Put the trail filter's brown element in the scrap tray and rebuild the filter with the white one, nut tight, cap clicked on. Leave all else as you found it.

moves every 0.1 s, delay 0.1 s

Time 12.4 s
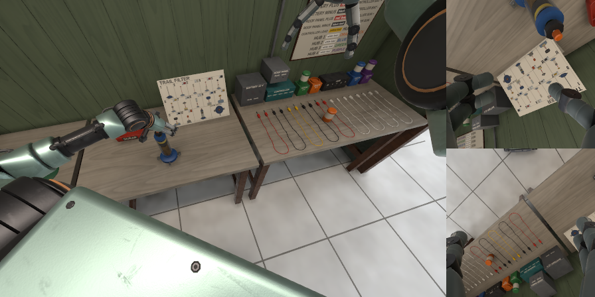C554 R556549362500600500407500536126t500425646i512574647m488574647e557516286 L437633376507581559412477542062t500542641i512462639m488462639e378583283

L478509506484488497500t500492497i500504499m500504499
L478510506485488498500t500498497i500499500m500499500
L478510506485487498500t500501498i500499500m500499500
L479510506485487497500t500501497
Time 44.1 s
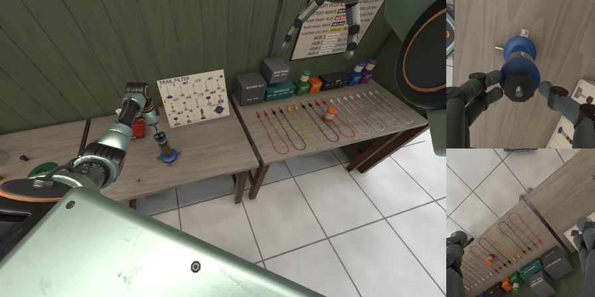C554 R556548362500600500407500536126t500425646i512574647m488574647e556516286 L418661391500600500453500588042t500530645i512471647m488471647e417602310

Lt500498499i500502499m500502499
L500498498500499500500t500493497i500507497m500506497
L500499499500495500500t500483492i500514494m500513494
L500498499500479500500t500477490i500518493m500518493
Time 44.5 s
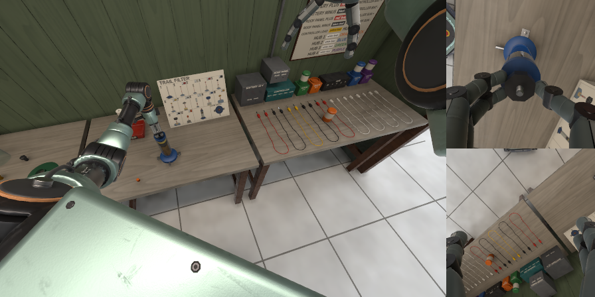C554 R556548362500600500407500536126t500425646i512574647m488574647e556516286 L418661391500600500452500588030t500524645i512476647m488477647e417602310

L500497498500460500500m500517494
L500497498501449500500t500477491i500520493m500518494
L500497498501446500500
L500497498500445500500
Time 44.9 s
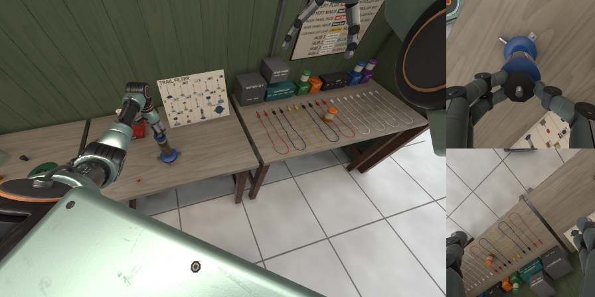C554 R556549362500600500407500536126t500425646i512574647m488574647e556516286 L418661390500600500417500556027t500522644i512477646m488478646e417602310

L501497498500446500500
L501497498500445500500
L501497498500445500500
L501497498500445500500
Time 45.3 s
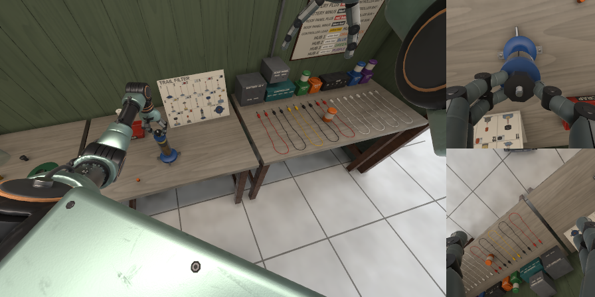C554 R556548362500600500407500536126t500425646i512574647m488574647e556516286 L418661390500600500402500482027t500522644i512477646m488478646e417602310

L501497498501444500500
L501497498501445500500
L501497498500446500500
L501497498500445500500
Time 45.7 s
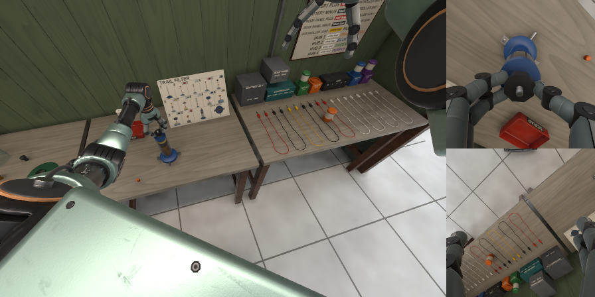C554 R556548362500600500407500536126t500425646i512574647m488574647e556516286 L418661390500600500444500417027t500522644i512477646m488478646e417603310

L502497498500444500500
L501497498501445500500
L501497499501445500500
L501497499501446500500
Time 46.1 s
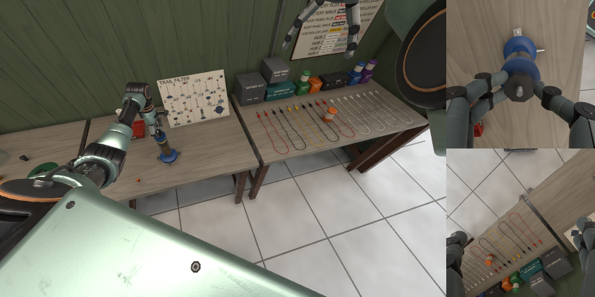C554 R556549362500600500407500536126t500425646i512574647m488574647e556516286 L419661390500600500519500402027t500522644i512478646m488478646e417603310

L501497499500445500500
L501497499500445500500
L501497499500445500500
L501497499501445500500
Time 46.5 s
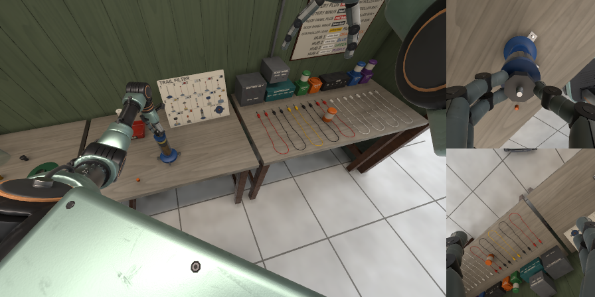C554 R556548362500600500407500536126t500425646i512574647m488574647e556516286 L419661390500600499583500444027t500522644i512478646m488479646e417602310

L501497499501445500500
L501497499501446500500
L501497499500446500500
L500497499500445500500
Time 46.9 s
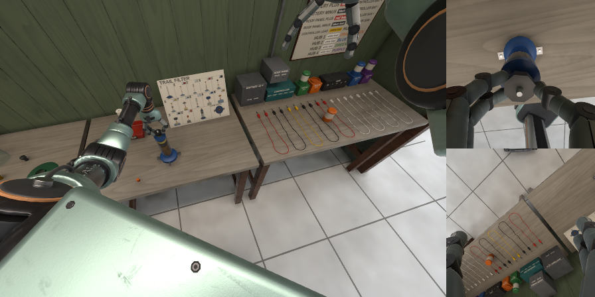C554 R556548362500600500407500536126t500425646i512574647m488574647e556516286 L419661390500600500598500519027t500522644i512478646m488478646e417602310

L500497499500446500500
L500497499501445500500
L500497499501450500500
L500497499500466500500
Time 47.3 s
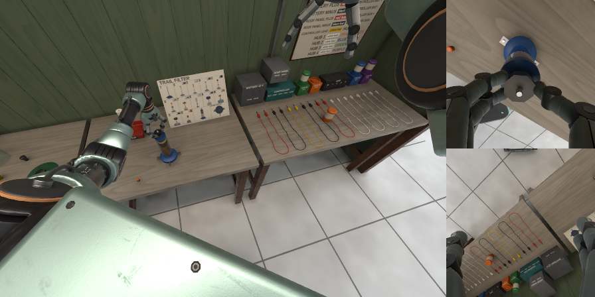C554 R556549362500600500407500536126t500425646i512574647m488574647e556516286 L419661391500600500556500583027t500522644i512477646m488478646e417602310

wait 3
Lt500488496i500510497m500509497
Lt500501500i500501500m500501500
Lt500502500i500499500m500499500
L500498498500501501500t500503500i500498500m500498500
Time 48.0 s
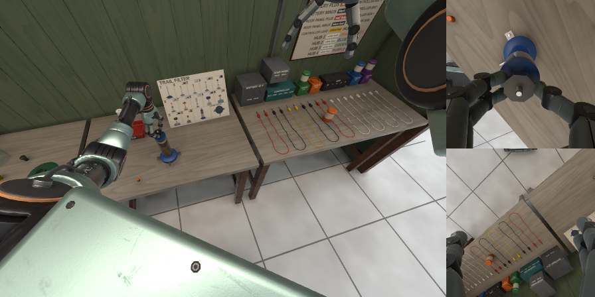C554 R556549362500600500407500536126t500425646i512574647m488574647e556516286 L419660391500600500530500596030t500523645i512476647m488477646e417602310

L500498498500502500500t500503500i500497500m500497500
L501498498500505500500t500505500i500496500m500495500
L501499498500522500500i500496500m500495500
L501499497500540500500t500503501
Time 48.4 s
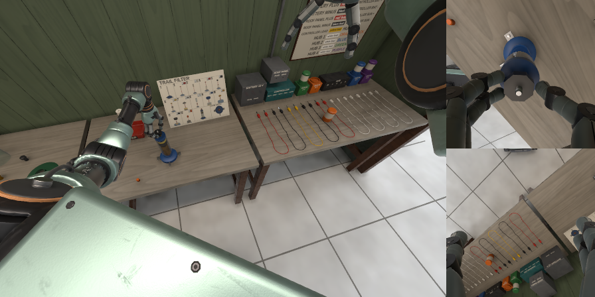C554 R556549362500600500407500536126t500425646i512574647m488574647e556516286 L419660391500600500535500594038t500528645i512472647m488473647e417602310

L501499497500551500500t500502501i500499500
L501498497500554500500
L501499498500555500500
L501499498500554500500
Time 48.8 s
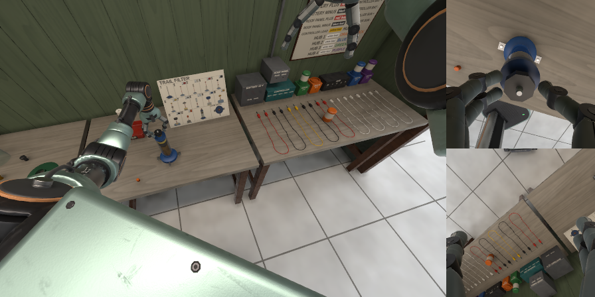C554 R556549362500600500407500536126t500425646i512574647m488574647e556516286 L419660390500600500589500546043t500530646i512471647m488470647e417602310

L501498498500554500500
L501498497500554500500
L500498497500554500500
L500498497500554500500
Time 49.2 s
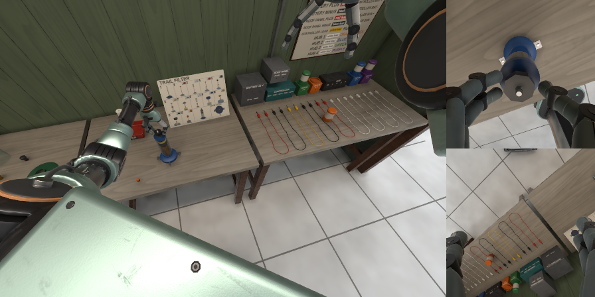C554 R556549362500600500407500536126t500425646i512574647m488574647e556516286 L419660390500600500596500471043t500530646i512471647m488470647e417602310

L500498498500555500500
L500499498500554500500
L500499498500554500500
L500499498500555500500
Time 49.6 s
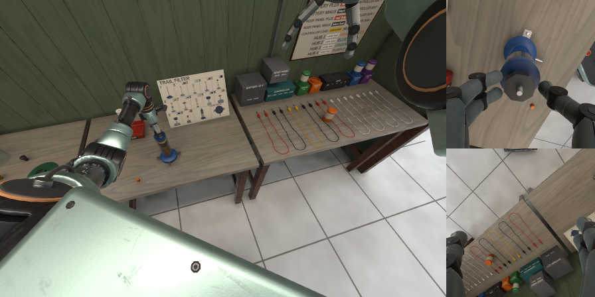C554 R556549362500600500407500536126t500425646i512574647m488574647e556516286 L419660390500600500547500412043t500530646i512471647m488470647e417602310

L500498498500555500500
L500498498500556500500
L500498498500555500500
L500498499500554500500
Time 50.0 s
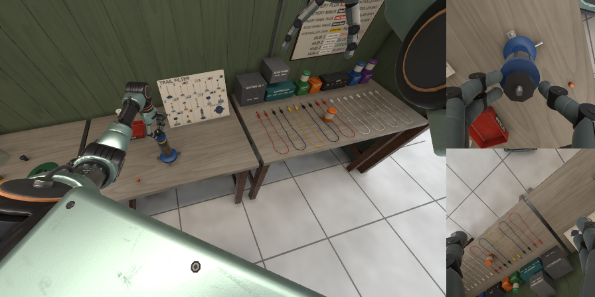C554 R556549362500600500407500536126t500425646i512574647m488574647e556516286 L418660390500600500469500405043t500530646i512471647m488470647e417602310

L500498499500553500500
L500498499500554500500
L500499499500554500500
L500499499500554500500
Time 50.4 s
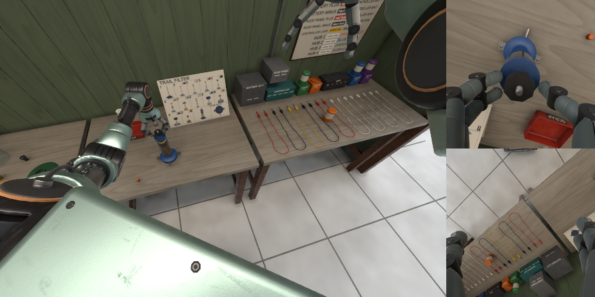C554 R556549362500600500407500536126t500425646i512574647m488574647e556516286 L418660390500600500411500454043t500530646i512471647m488470647e417602310

L501498499500554500500
L501498499501554500500
L501498499501555500500
L500499498500555501500
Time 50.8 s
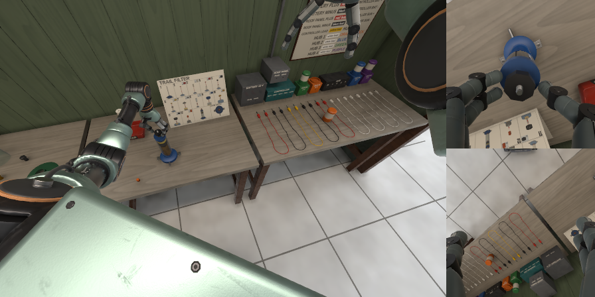C554 R556549362500600500407500536126t500425646i512574647m488574647e556516286 L418660391500600500405500530043t500530646i512471647m488470647e417602310

L501498499500554501500
L502498499500551500500
L501498499500533500500
hold
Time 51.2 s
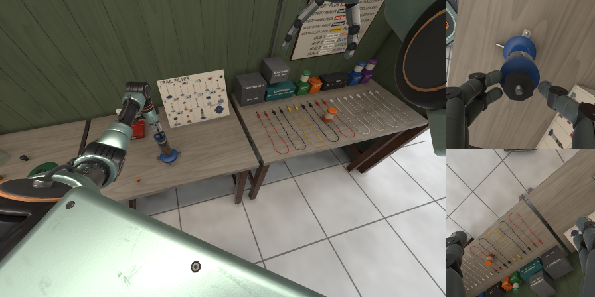C554 R556549362500600500407500536126t500425646i512574647m488574647e556516286 L418660391500600500449500586043t500530646i512471647m488470647e417602310

hold
hold
Lt500491500i500509500m500508500
Lt500488500i500512500m500512500
L501499498500499500500t500489500i500512500m500512500
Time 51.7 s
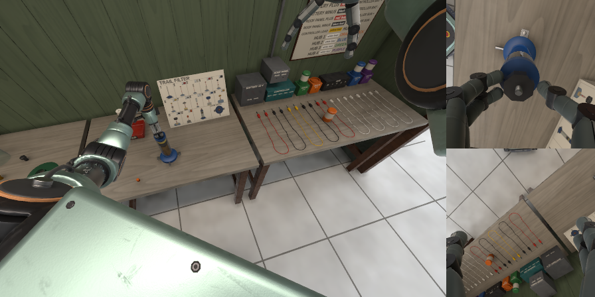C554 R556549362500600500407500536126t500425646i512574647m488574647e556516286 L418660391500600500453500588036t500526646i512474647m488473647e417602310

Lt500499499i500502499m500501499
L500499498500499500500t500491495i500507496m500505497
L500499499500496500500t500482491i500513494m500511495
L500498499500478500500t500477490i500517494m500515495
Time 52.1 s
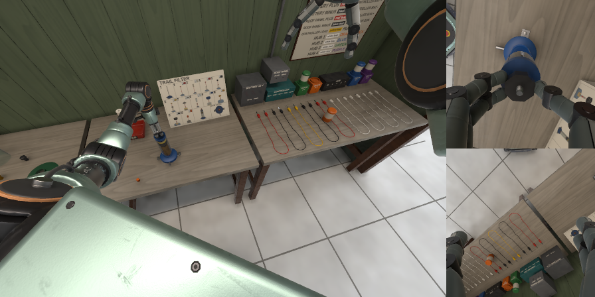C554 R556549362500600500407500536126t500425646i512574647m488574647e556516286 L418660391500600500452500588029t500523645i512477646m488477646e417602310

L500497498501460500500i500518494m500516495
L500497497501449500500t500477490i500520493m500518494
L501497497500446500500
L501497497500445500500
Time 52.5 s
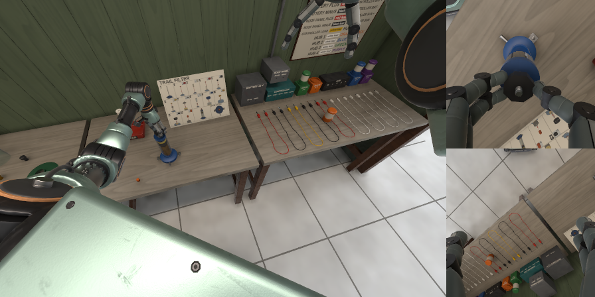C554 R556548362500600500407500536126t500425646i512574647m488574647e556516286 L418660390500600500412500547027t500521644i512477646m488477646e417602310

L501497498500446500500
L501497497501445500500
L501496498501446500500
L501496498500446500500
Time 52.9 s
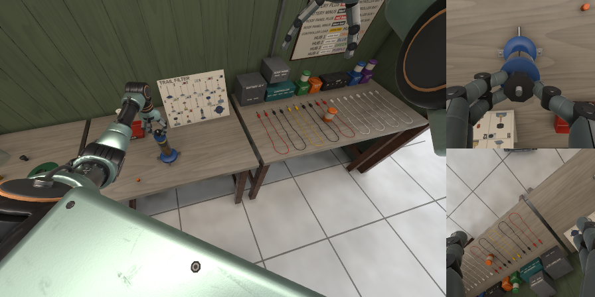C554 R556548362500600500407500536126t500425646i512574647m488574647e556516286 L418660390500600500404500471027t500522644i512477646m488478646e417602310

L501496498500445500500
L501496498500446500500
L501496498501445500500
L501496498501445500500
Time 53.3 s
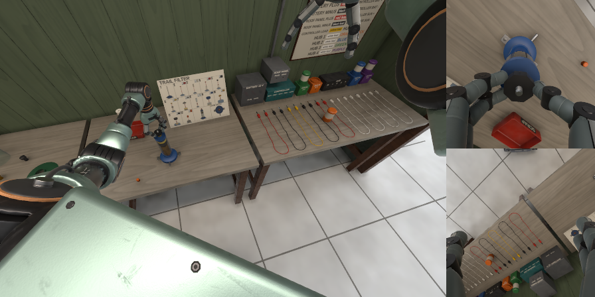C554 R556548362500600500407500536126t500425646i512574647m488574647e556516286 L418660390500600500452500412027t500522644i512477646m488478646e416602309

L501496498500445500500
L501496499500446500500
L501496499500445500500
L501496499501446500500
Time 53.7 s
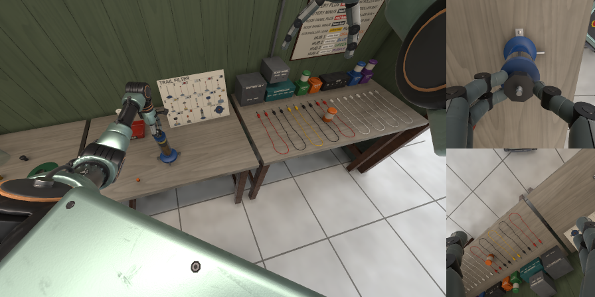C554 R556549362500600500407500536126t500425646i512574647m488574647e556516286 L419660390500600500528500404027t500522644i512477646m488478646e416602309

L501496499501445500500
L501495499500446500500
L501495499500445500500
L501495499500446500500
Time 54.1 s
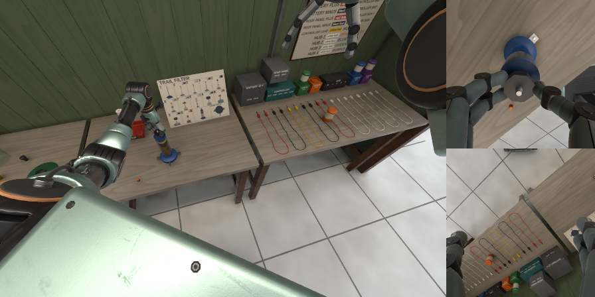C554 R556549362500600500407500536126t500425646i512574647m488574647e556516286 L419660390500600500588500453027t500522644i512477646m488478646e417602309

L500495499501446500500
L500495499501446500500
L500495499501444500500
L500495499500444500500
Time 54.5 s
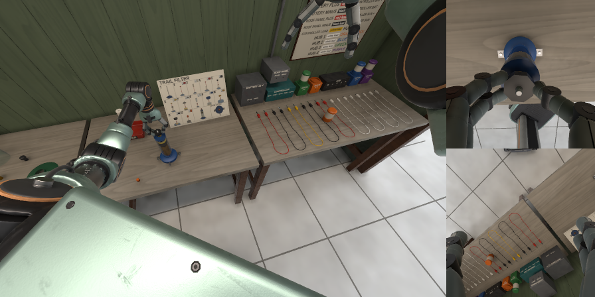C554 R556548362500600500407500536126t500425646i512574647m488574647e556516285 L419660390500600500596500529027t500522644i512477646m488478646e417602309

L500495499500446500500
L500495498500446500500
L500495498501449500500
L500495498501467500500
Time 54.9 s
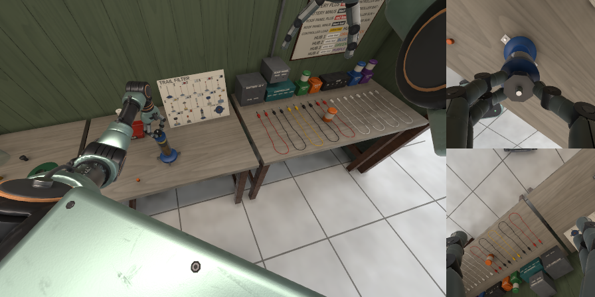C554 R556549362500600500407500536126t500425646i512574647m488574647e556515285 L419660390500600500547500588027t500522644i512477646m488478646e417602310

hold
L501495498500498500500
hold
hold
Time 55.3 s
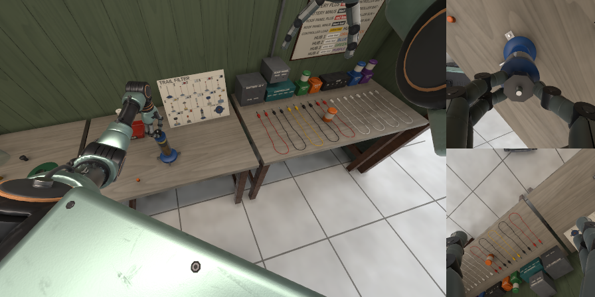C554 R556548362500600500407500536126t500425646i512574647m488574647e556515285 L419660390500600500529500596027t500522644i512477646m488478646e417602310

Lt500483494i500515496m500513496
Lt500494498i500505499m500505499
L500495498501501500500t500501500i500499500m500499500
Lt500502500i500498500m500498500
L500497498500501500500t500503500i500497500m500497500
L501499497499504500500t500504500i500497500m500497500
